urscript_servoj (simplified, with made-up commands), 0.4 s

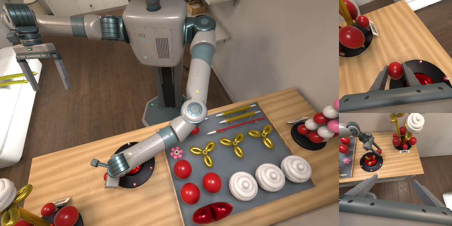R joints 125 78 -88 133 -81 91 -134, 474 -378 395, 49 9 -87, 17 -98 0, 128. L joints 78 3 -85 55 93 -60 -33, 752 -144 78, 9 -49 -87, -99 -16 -2, 49. Torso joints 683. Base. Camera 832 218 882, -51 -13 -85, -16 99 -6
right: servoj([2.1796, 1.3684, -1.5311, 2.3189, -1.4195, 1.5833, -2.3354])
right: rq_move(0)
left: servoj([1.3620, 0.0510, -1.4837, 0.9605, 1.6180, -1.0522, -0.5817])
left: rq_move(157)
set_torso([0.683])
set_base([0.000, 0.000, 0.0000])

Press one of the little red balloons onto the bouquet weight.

right: servoj([2.1805, 1.3674, -1.5304, 2.3174, -1.4183, 1.5846, -2.3360])
left: servoj([1.3647, 0.0579, -1.5188, 0.9806, 1.6171, -1.0191, -0.5689])
left: rq_move(166)
set_base([0.000, 0.000, -0.0005])
